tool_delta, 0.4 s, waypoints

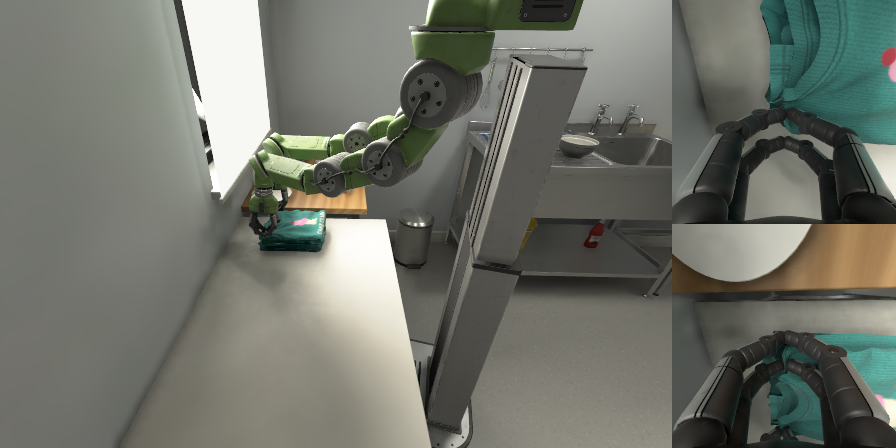R -234 634 1135, -9 100 1, 100 9 -2, 0, tips 18 -3 147, 18 6 147, -18 9 145, -18 -7 145. L -248 635 960, -9 100 0, 100 9 -2, 0, tips 18 10 144, 18 -5 143, -18 -4 142, -18 6 142. Base. Camera 711, 0 53 85, 100 -1 0

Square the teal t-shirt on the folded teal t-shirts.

R500494486510500500500t500529480i500458467m500461473r500538473 L499498485510500500500t500477486i500531479m500529480r500470480 B500500500
